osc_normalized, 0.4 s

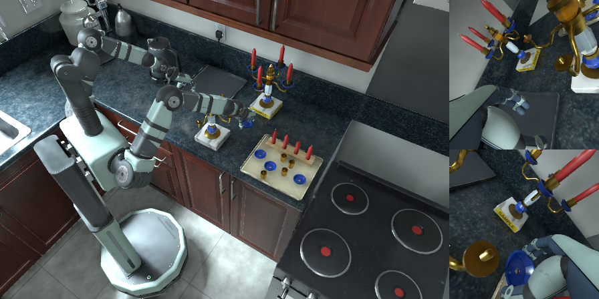R 623 -223 161, 0 0 -100, 99 12 0, 45, tips 12 10 105, 20 68 105, 5 68 105, -9 35 50. L 537 105 188, 0 1 -100, -93 36 0, 45, tips 13 -11 104, 20 -68 105, 5 -68 105, -8 -34 56. Base. Camera -92 -902 1212, 40 47 -78, 75 -66 -1

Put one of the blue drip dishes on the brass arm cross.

[0.201, 0.385, 0.350, 0.002, 0.004, 0.460, 0.25, 0.000, 0.000, 0.000, 0.000, 0.000, 0.000, 0.000, 0.000, 0.000, 0.000, 0.000, 0.000, 0.000, 0.000, 0.000, 0.000, 0.000, 0.000, -0.11, 0.000, 0.000, 0.000, 0.000, 0.000, 0.000, 0.000, 0.000, 0.000, 0.000, 0.000, 0.000, 0.000, 0.000, 0.000]
